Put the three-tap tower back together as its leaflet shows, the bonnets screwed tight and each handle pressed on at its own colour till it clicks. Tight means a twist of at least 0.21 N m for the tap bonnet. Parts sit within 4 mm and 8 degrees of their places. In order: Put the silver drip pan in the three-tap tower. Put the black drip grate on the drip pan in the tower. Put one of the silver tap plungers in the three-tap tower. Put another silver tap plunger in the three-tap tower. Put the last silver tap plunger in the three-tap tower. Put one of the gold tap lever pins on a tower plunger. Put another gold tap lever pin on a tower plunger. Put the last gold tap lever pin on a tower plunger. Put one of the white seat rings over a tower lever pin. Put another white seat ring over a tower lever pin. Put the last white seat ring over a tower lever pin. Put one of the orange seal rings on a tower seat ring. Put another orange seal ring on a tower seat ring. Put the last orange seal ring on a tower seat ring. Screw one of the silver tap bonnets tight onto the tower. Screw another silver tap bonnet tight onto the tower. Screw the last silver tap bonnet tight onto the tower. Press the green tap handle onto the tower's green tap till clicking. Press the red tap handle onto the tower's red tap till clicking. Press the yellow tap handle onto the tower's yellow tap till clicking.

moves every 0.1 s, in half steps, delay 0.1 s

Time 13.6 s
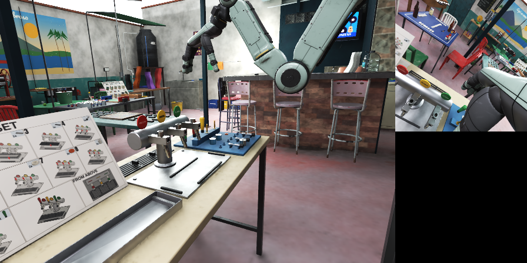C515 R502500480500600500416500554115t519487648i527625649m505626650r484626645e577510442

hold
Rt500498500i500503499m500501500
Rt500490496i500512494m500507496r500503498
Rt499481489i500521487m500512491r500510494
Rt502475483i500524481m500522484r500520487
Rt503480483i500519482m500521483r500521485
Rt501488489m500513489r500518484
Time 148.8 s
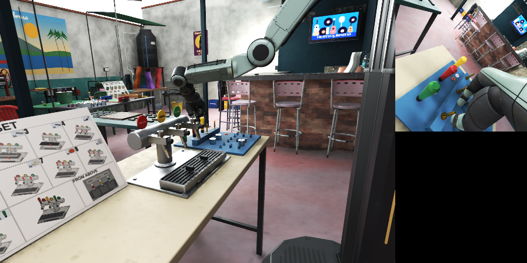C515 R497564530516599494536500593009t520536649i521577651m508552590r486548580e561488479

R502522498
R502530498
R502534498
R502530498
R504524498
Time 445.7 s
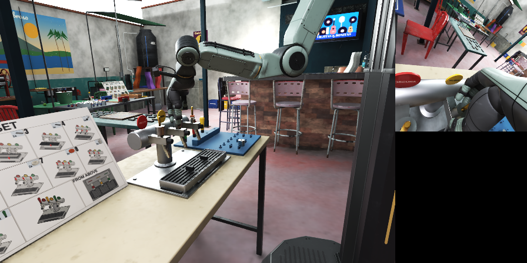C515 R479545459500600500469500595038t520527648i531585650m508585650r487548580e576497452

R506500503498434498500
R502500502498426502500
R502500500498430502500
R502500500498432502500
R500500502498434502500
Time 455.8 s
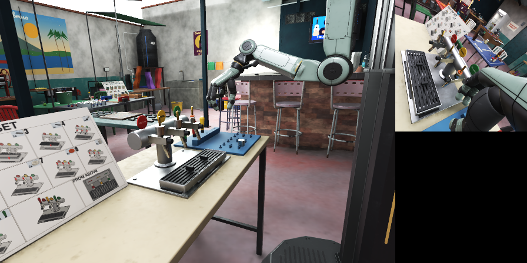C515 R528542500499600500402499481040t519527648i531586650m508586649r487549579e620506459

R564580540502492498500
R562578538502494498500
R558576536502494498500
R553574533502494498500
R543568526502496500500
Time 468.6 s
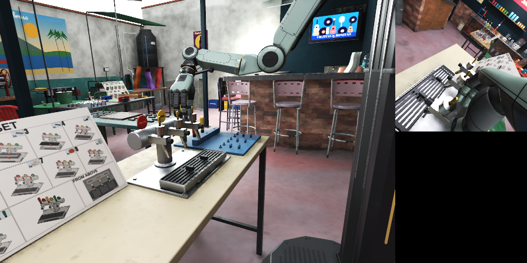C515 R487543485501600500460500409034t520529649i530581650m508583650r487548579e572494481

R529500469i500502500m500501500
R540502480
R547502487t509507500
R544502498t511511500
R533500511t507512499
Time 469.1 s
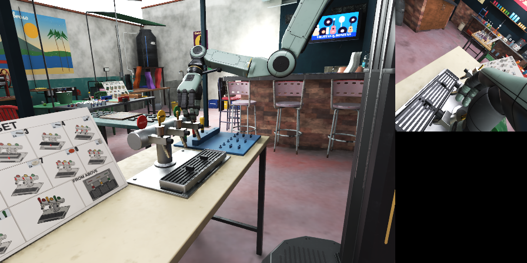C515 R496543480500600500460500408040t519525649i530583650m508584650r487548580e580498477

R517500526t501503500
R500502536t498499500
R482500538t497497500
R469500533
R460502526m499492498
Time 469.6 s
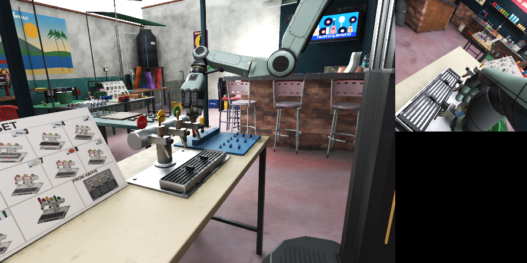C515 R496543487500600499460499408040t520529649i530583650m509592651r487548580e581498479

R455502516m499489498
R458502504m499491498
R467500491i498491499m500499500
R483498474i499494499m500502500
R500498462i500499500
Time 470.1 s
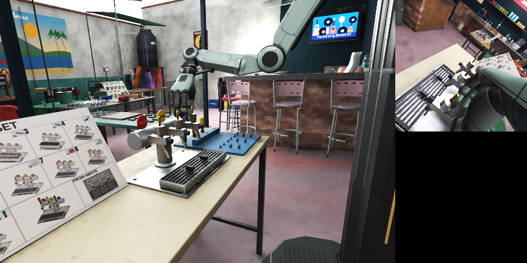C515 R487544488501600499460500408034t519529648i530583650m508582649r487548580e572494482

R518500460i501502500
R529500469
R540502480
R547502487t509507500
R546500497t511511500
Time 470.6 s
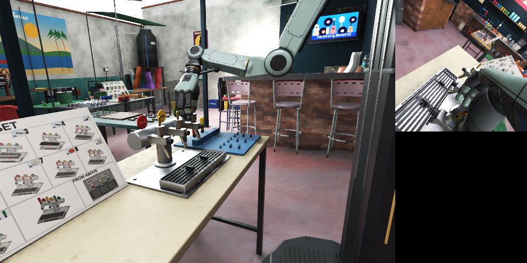C515 R493544481500600500460500408045t513520649i531584650m508584649r487548580e578497478

R533500511t508512499
R515500527t501503500
R500502536t498499500
R482502538t497497500
R469502533m500498500
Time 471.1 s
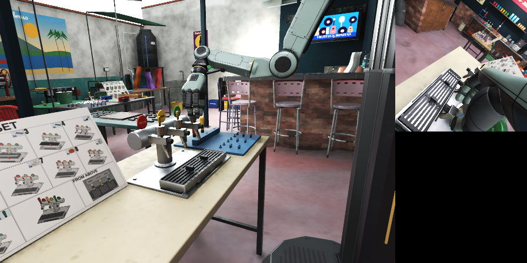C515 R498544485500600499460499408037t521530649i531584650m509589650r487548580e582499478

R460500526m499492499
R457500516i499498500m499489498
R458500504m499492498
R467500491i498491499m500499500
R483500474m500502500
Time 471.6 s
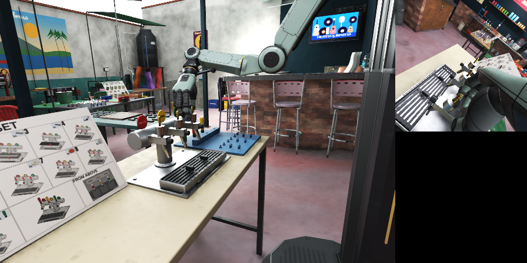C515 R488544488501600499460500408035t520528648i531585650m508581649r487548580e573494482

R500500462i500499500m500503501
R516500460i500501500
R529498469i500502500
R540500480
R547502487t509508500
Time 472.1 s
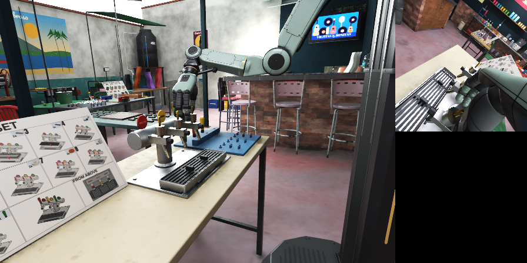C515 R490544481500600500460500408044t512520649i530583650m508584650r487548580e576496478

R546500497t511512500
R533500511t508512499
R515500527t501502500
R501502534t498498500
R496502524t497497500
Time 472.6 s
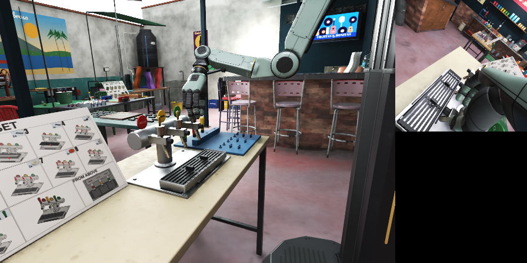C515 R499544483500600500460500408034t522531648i530584650m508584650r487548580e583499477

R499500510m500498499
R501500506m500494498
Rm500493498
R497500506m500492498
R486500517m499491498
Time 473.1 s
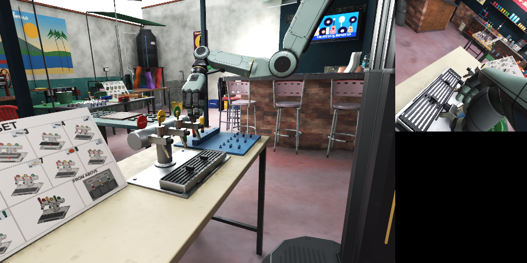C515 R499544485500600499460500408039t520529648i530584650m509589651r487548580e582499478

R471500529
R459500528m498488497
R456502518m499485496
R460502504i499493500m499489497
R469500489i499491499m500501500
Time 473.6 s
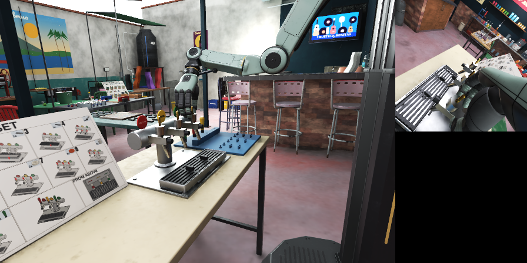C515 R490544489501600499460500408036t520529648i531590650m508578648r487548580e575495482

R483498474i499493499m500506502
R500498462i500499500m501506502
R516500462i500502500
R529500469
R540500480t503503500i500501500m500501500
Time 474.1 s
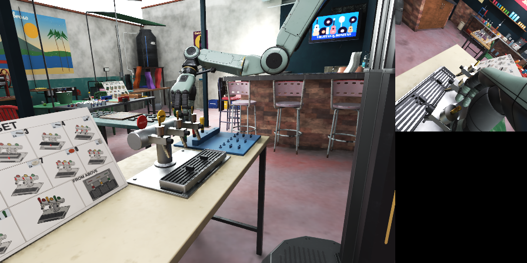C515 R488544482500600500460500409038t517526649i531583650m508583650r487548580e574495479

R547502487t508507500
R546502497t510511500
R533500511t507512499
R515500527t501503500
R500502536t498499500
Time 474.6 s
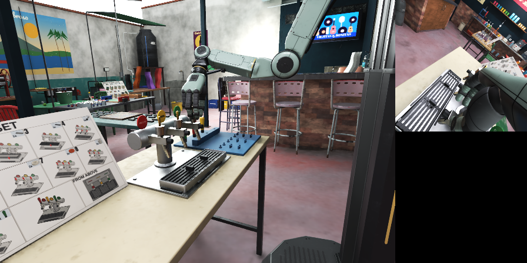C515 R499544481500600500460500408033t522531648i531584650m508584650r487548580e583499476

R482502538t498497500
R469500533
R460500526t499499500m499492499
R455502516m499489498
R458502504i498493499m499492498
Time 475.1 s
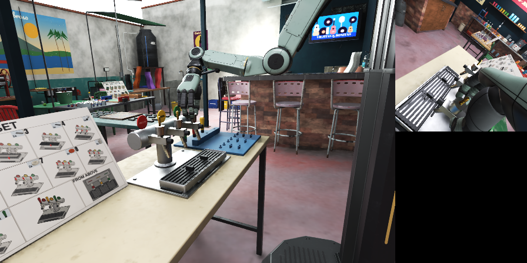C515 R492544488501600499460499408040t520528648i532591651m508585650r487548580e577496481

R469500491i498491499m500499500
R483498474i499494499m500502500
R500498462i500499500
R518500460i501502500
R529500467
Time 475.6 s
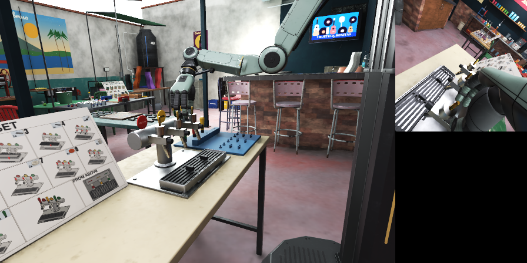C515 R487544483501600500460500408036t519528649i530582650m508583649r487548580e573494480

R540502480t504503500
R547502487t509507500
R546500497t512511499
R533500511t508512499
R515500527t501503500
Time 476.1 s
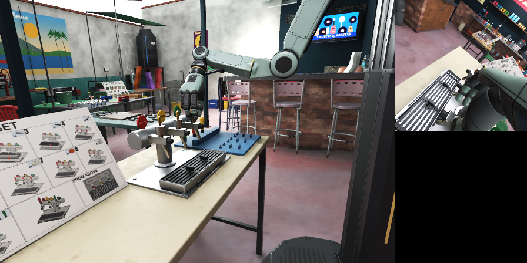C515 R498544480500600500460500408036t521529648i531584650m508584649r487548580e582499476

R500502536t498499500
R482502538t497497500
R469500533m500498500
R460500526m499492499
R457502516m499489498
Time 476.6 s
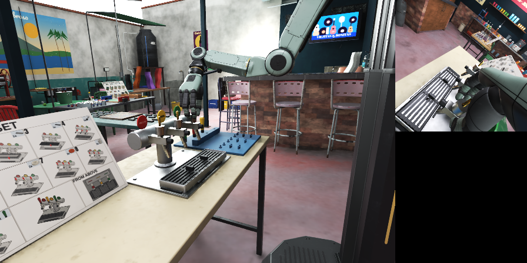C515 R495544487501600499460499408042t520529648i532588650m508591651r487548580e579497480

R458502504i498493499m500492498
R467500491i498491499m500499500
R483498474i498494499m500502500
R500498462i500499500
R516500462i500502500m500502500
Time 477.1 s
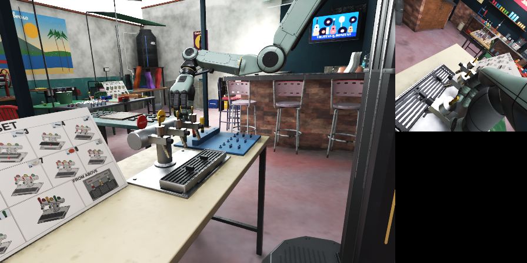C515 R487544485501600500460500408035t520528648i530582649m508583649r487548580e572494481

R529500469
R540502478t503503500
R547502487t508508500
R546500497t510512500
R533500511t507512499
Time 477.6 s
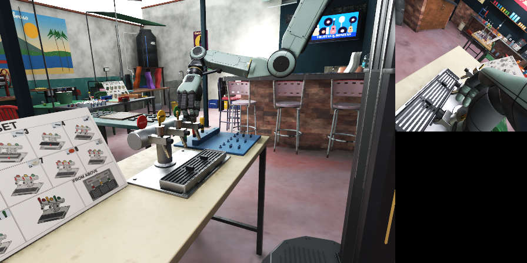C515 R496544480500600500460500408040t518525649i530584649m508584649r487548580e580498477

R515502527t501502500
R500502536t498498500
R482500538
R469500533
R460500526m499492499
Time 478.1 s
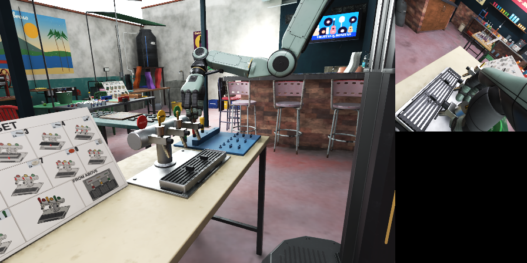C515 R496544487500600499460499408040t520529648i530584649m509592651r487548580e581498479

R455500516i500498500m499489498
R456500506m500490498
R467502491i498491499m500499499
R483500474i499494499m500502500
R500498462i500499500m500503501
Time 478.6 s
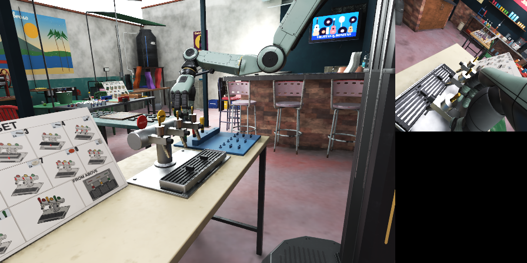C515 R487545487501600499460500408034t520529648i530583650m508582649r487548580e572494482

R516498460i500501500
R529500467
R540502480i500501500
R547502489t510507500
R544502500t514510500
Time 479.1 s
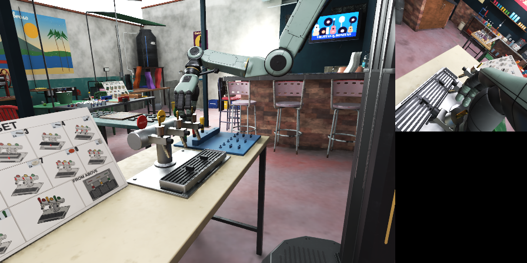C515 R492545481500600500460500408044t511520649i530583650m508584650r487548580e578497478

R525500512t510512499
R492502521t502504500
R468506523500502498500t498499500
R472504517500516500500t496497500
R491500507500528500500
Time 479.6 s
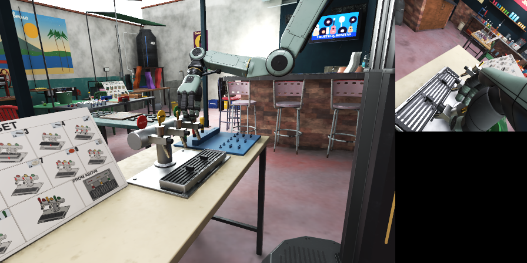C515 R493545484501600500458500409034t522530648i530583650m508584650r487548580e579498479

R504496500500520500500
hold
hold
hold
R498502500
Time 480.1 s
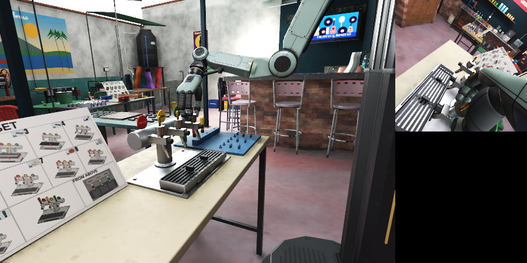C515 R493545485500600500448500415036t519528648i530583650m508584650r487548580e581499478

R500500498
R502500496
hold
hold
hold
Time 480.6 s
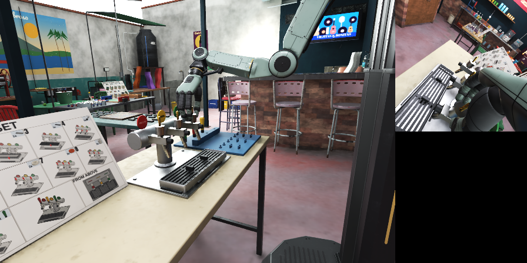C515 R493545484500600500448500415036t519528648i530583650m508584650r487548580e581499478

R500500502t500502500i500498500m500496500
Rt500504500i500496500m500495500
R500500502m500495500
R500500502t500503501i500496501m500495500
Rt500498500i500496500m500495500
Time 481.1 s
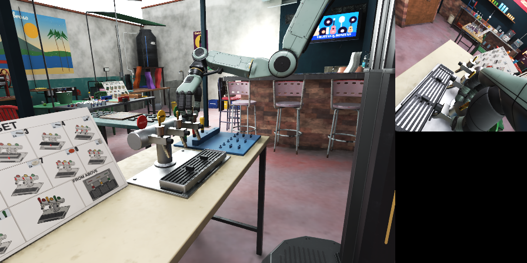C515 R493545485501600500448500415028t520531648i530580650m508579650r487548580e581499478

Ri500495500m500495500
Rt500506499i500497499m500498499
Rt501518497i499493498m500494497r500500497
Rt502527493i498488496m500489495r500500496
Rt503528491i498486495m499488494
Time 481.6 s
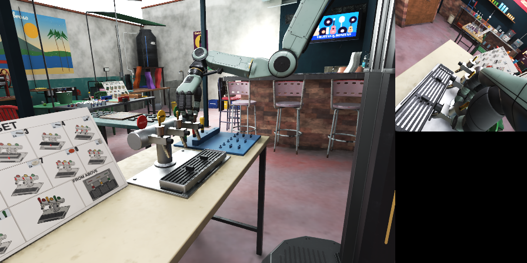C515 R493545485500600500448500415023t519534649i531577650m508575650r487548578e581499478

Rt503528491i498484495m499486494r500500496
Rt503527491
Rr500500497
Rr500501497
hold
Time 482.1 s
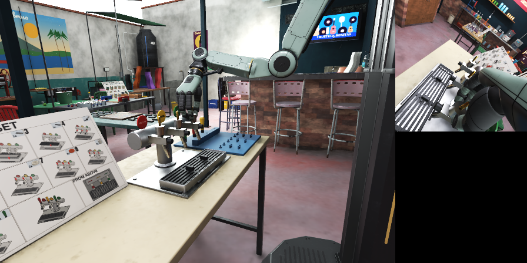C515 R493545485501600500448500415022t519534649i531577650m507574649r487548573e581499478

Rm500488495r500501497
hold
Rr500501498
hold
Rr500502498
R502498500
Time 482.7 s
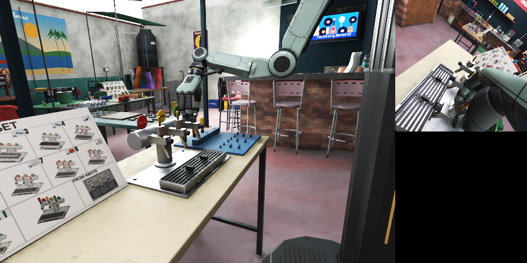C515 R493545485501600500448500415022t519534649i531577650m508574649r487550569e581499478

hold
hold
R502500500500516500500
R502500500500532500500
R502498500502538500500
R500498500502536500500
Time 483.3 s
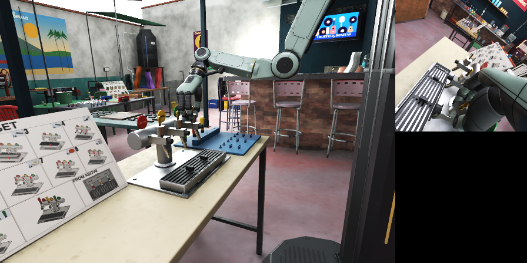C515 R493545485501600499438500422022t518535648i531576650m508575650r487552567e585500476

R500498500500524502500
R500498502t508528491
hold
hold
R500498502500516500500
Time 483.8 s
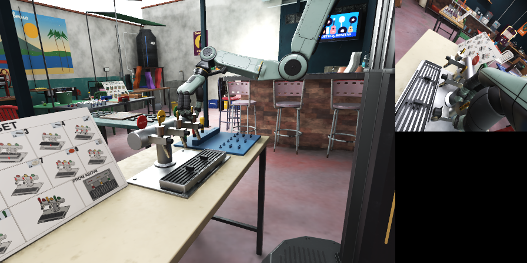C515 R493545485500600500425500434021t516535648i532575650m508575650r487552567e590502474

R500500502500534500500t509528490m499486494
R500498502500540500500
R500498502502536500500
R500498500502522500500t510527491
hold
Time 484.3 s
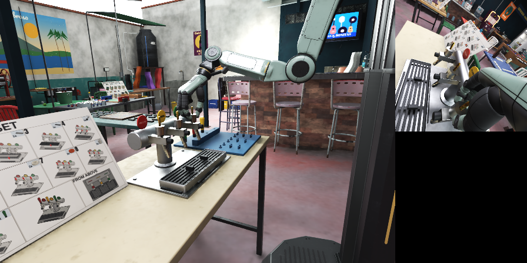C515 R493545485500600500411500455021t516535648i532575650m508575650r487552567e595504470

hold
R500498500500518500500
R500498500500536500500t511528491
R500498500500540500500
R500498500500536500500
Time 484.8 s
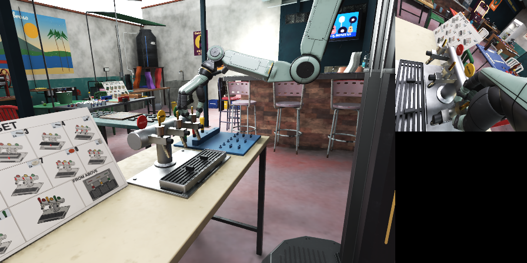C515 R493545485501600500406500466021t516535648i532575650m508575650r487552567e599504468

R498498500500524500500
Rt513528490i496486495
hold
hold
R500498502502518500500
